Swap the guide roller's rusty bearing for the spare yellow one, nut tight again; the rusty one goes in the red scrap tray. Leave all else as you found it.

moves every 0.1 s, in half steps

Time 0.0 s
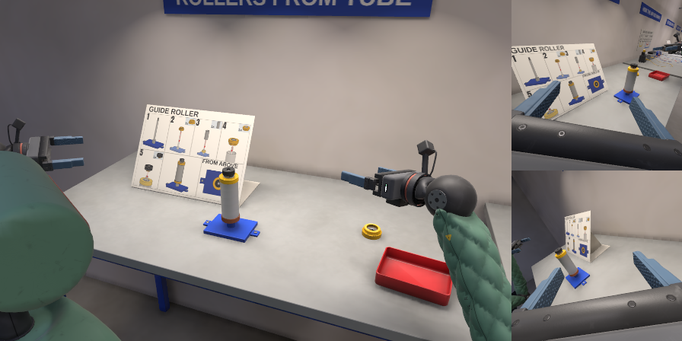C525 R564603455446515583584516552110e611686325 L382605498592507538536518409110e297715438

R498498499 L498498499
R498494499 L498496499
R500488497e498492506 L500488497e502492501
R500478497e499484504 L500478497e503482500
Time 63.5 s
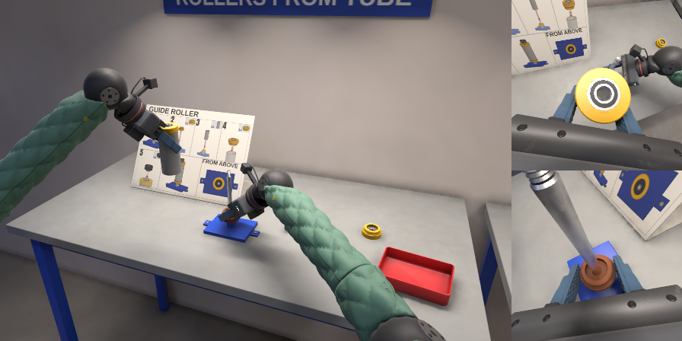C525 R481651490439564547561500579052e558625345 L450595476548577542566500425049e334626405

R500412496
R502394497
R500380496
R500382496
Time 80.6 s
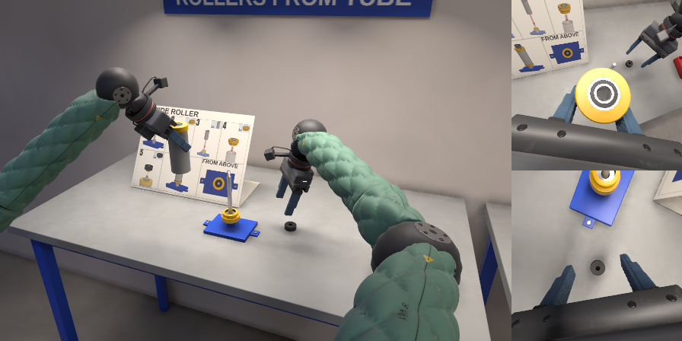C525 R522643486474596505473488595072e558591357 L458595479548577542566500424049e342626408

R522508502501470477500 L586494529
R518510502499468476500 L590492530
R513508501501470477500 L584494528
R508510498501474477500 L576498525
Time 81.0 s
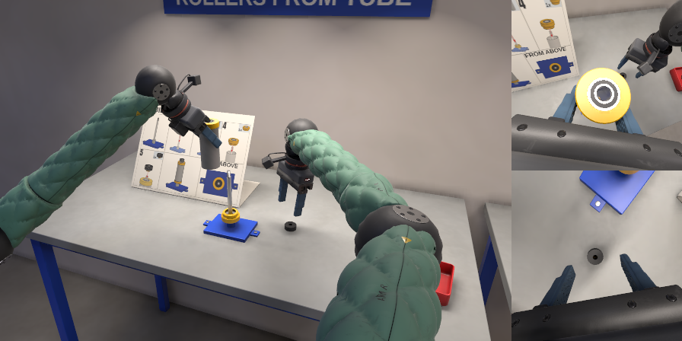C525 R526646487490600501450495586072e553587360 L476595487548577542566500424049e359625414

R508508495500480481500 L557502518
R505504496500484488500 L538506511e547510504
R503500495 L517504504
R500498496499498497500
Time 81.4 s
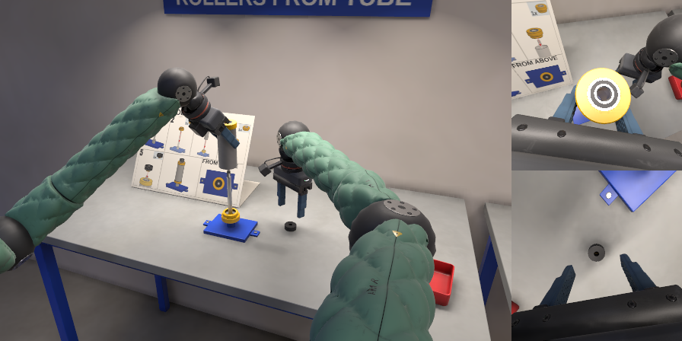C525 R527648487500600500440500580072e551586361 L485598490548577542566500425049e368626416

hold
L500492496
R500496496502500501500
hold
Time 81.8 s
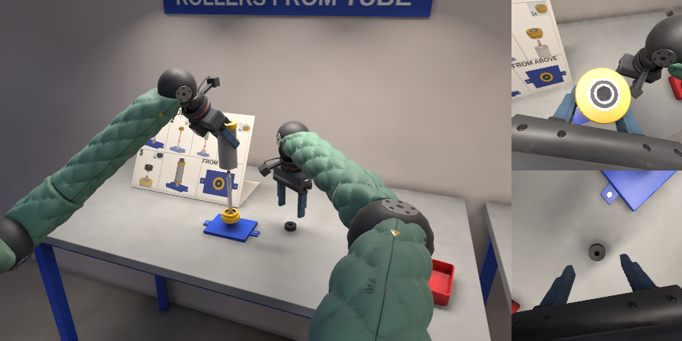C525 R527648487500600500440500580072e551586361 L485597490548577542566500425049e368625416

R500498496500500500482 L502496497
R500514496500500500500 L500514496
R498534496 L499540497
R498548496 L499570497
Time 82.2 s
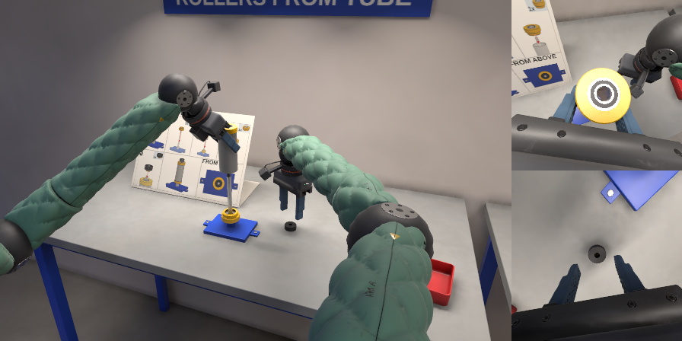C525 R527652487500600500440500580054e550588361 L485602490548577542566500425049e366627415

R498552496 L499592497
R500546496502500501500 L500596496
R502534494 L502588497e497548472
R502518494 L500566496
